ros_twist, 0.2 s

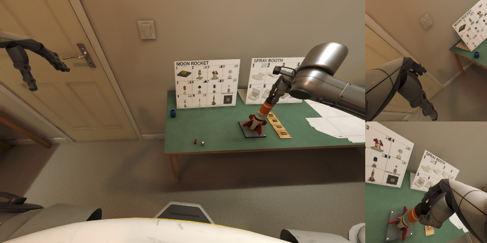R 611 -367 241, 0 -1 -100, 93 -38 0, 34, tips 14 25 134, 26 75 135, 6 75 135, -11 47 60. L 470 481 383, 0 0 -100, -100 0 0, 104, tips 9 10 133, 25 -112 135, 7 -113 135, -11 -113 131. Base. Camera 131 8 593, 65 6 -76, 9 -100 0

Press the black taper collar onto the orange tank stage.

right_twist: {linear: {x: 0.000, y: 0.000, z: 0.000}, angular: {x: 0.00, y: 0.00, z: 0.00}}
right_gripper: {position: 0.019}
right_thumb: {thumb_x: 0.000, thumb_y: 0.000, thumb_z: 0.000}
right_index: {index_x: 0.000, index_y: 0.000, index_z: 0.000}
right_middle: {middle_x: 0.000, middle_y: 0.000, middle_z: 0.000}
right_ring: {ring_x: 0.000, ring_y: 0.000, ring_z: 0.000}
left_twist: {linear: {x: 0.000, y: 0.000, z: 0.000}, angular: {x: 0.00, y: 0.00, z: 0.00}}
left_gripper: {position: 0.104}
left_thumb: {thumb_x: 0.000, thumb_y: 0.000, thumb_z: 0.000}
left_index: {index_x: 0.000, index_y: 0.000, index_z: 0.000}
left_middle: {middle_x: 0.000, middle_y: 0.000, middle_z: 0.000}
left_ring: {ring_x: 0.000, ring_y: 0.000, ring_z: 0.000}
cmd_vel: {linear: {x: 0.000, y: 0.000}, angular: {z: 0.00}}
